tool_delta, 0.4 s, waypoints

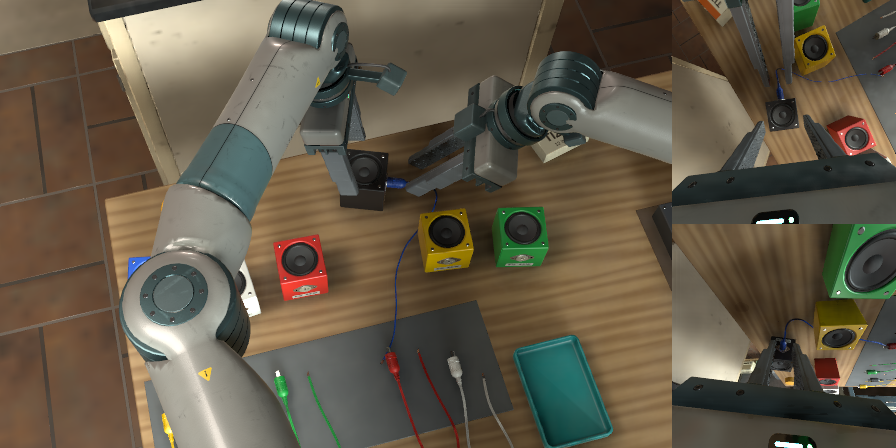R 87 1045 580, -56 82 7, -13 0 -99, 30. L -2 1025 591, 17 98 -3, -12 0 -99, 71. Camera 1110, -2 90 44, 100 2 0

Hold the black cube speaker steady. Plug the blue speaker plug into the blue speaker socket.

R499500538500500500500 L499499560501500500500
